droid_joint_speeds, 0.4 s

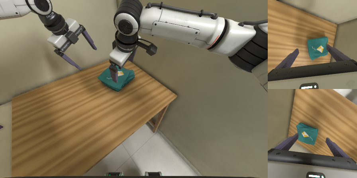R joints 97 10 -84 88 75 -83 18, 539 51 241, 40 15 -90, -81 51 -27, 128. L joints 115 42 -114 78 105 -66 -88, 629 255 251, 36 -14 -92, 78 -50 38, 128. Torso joints 335. Base. Head 0 49. Camera 148 0 541, 66 0 -75, 0 -100 0

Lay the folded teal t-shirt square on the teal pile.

done
